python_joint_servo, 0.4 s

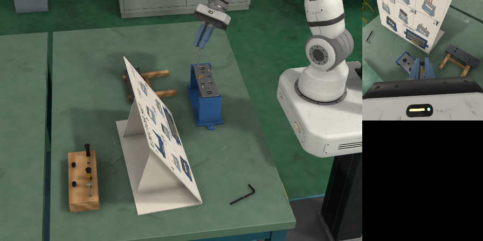R joints 54 19 129 57 54 40, 407 -218 1081, 52 45 -73, 66 -75 0, 10. Torso joints 601. Base. Camera 807 1393 2195, -16 -74 -66, -98 20 1
arm.servo_j([0.942, 0.334, 2.249, 1.001, 0.950, 0.704])
arm.gripper.move(0.010)
torso.move(0.601)
base.move(0.000, 0.000, 0.000)

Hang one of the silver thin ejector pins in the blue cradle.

arm.servo_j([1.002, 0.342, 2.357, 1.059, 0.896, 0.585])
arm.gripper.move(0.000)
